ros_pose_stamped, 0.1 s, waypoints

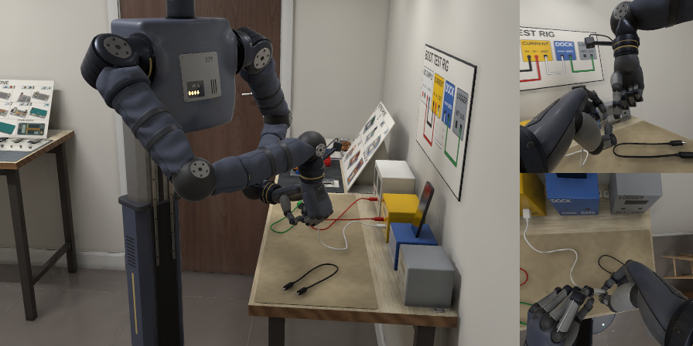R 349 150 128, -62 15 -77, 78 3 -63, 0, tips 15 39 124, 17 56 126, 7 45 63, -10 43 56, -22 42 51. L 336 171 122, 79 -27 -55, -61 -37 -70, 12, tips 18 -28 107, 18 -66 108, 6 -43 74, -10 -41 66, -22 -39 59. Base. Camera 1165 -930 685, -64 70 -30, 74 67 1
right_pose: {position: {x: 0.3495, y: 0.1504, z: 0.1283}, orientation: {x: -0.674, y: -0.656, z: 0.183, w: 0.288}}
right_gripper: {position: 0.0000}
right_thumb: {thumb_x: 0.0151, thumb_y: 0.0392, thumb_z: 0.1243}
right_index: {index_x: 0.0173, index_y: 0.0564, index_z: 0.1259}
right_middle: {middle_x: 0.0065, middle_y: 0.0449, middle_z: 0.0627}
right_ring: {ring_x: -0.0103, ring_y: 0.0426, ring_z: 0.0557}
right_little: {little_x: -0.0220, little_y: 0.0416, little_z: 0.0507}
left_pose: {position: {x: 0.3359, y: 0.1713, z: 0.1219}, orientation: {x: -0.695, y: 0.539, z: -0.449, w: 0.157}}
left_gripper: {position: 0.0119}
left_thumb: {thumb_x: 0.0178, thumb_y: -0.0279, thumb_z: 0.1065}
left_index: {index_x: 0.0179, index_y: -0.0660, index_z: 0.1077}
left_middle: {middle_x: 0.0058, middle_y: -0.0434, middle_z: 0.0742}
left_ring: {ring_x: -0.0101, ring_y: -0.0407, ring_z: 0.0656}
left_little: {little_x: -0.0215, little_y: -0.0394, little_z: 0.0595}
base: {forward: 0.0000, left: 0.0000, turn_left: 0.000}

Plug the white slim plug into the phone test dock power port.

right_pose: {position: {x: 0.3501, y: 0.1499, z: 0.1293}, orientation: {x: -0.669, y: -0.658, z: 0.186, w: 0.291}}
right_thumb: {thumb_x: 0.0168, thumb_y: 0.0555, thumb_z: 0.1177}
right_index: {index_x: 0.0193, index_y: 0.0388, index_z: 0.1189}
right_middle: {middle_x: 0.0065, middle_y: 0.0444, middle_z: 0.0635}
right_ring: {ring_x: -0.0106, ring_y: 0.0429, ring_z: 0.0557}
right_little: {little_x: -0.0216, little_y: 0.0416, little_z: 0.0506}
left_pose: {position: {x: 0.3297, y: 0.1764, z: 0.1228}, orientation: {x: -0.685, y: 0.519, z: -0.489, w: 0.147}}
left_gripper: {position: 0.0116}
left_thumb: {thumb_x: 0.0178, thumb_y: -0.0288, thumb_z: 0.1069}
left_index: {index_x: 0.0178, index_y: -0.0655, index_z: 0.1081}
left_middle: {middle_x: 0.0057, middle_y: -0.0435, middle_z: 0.0744}
left_ring: {ring_x: -0.0102, ring_y: -0.0408, ring_z: 0.0653}
left_little: {little_x: -0.0212, little_y: -0.0399, little_z: 0.0580}
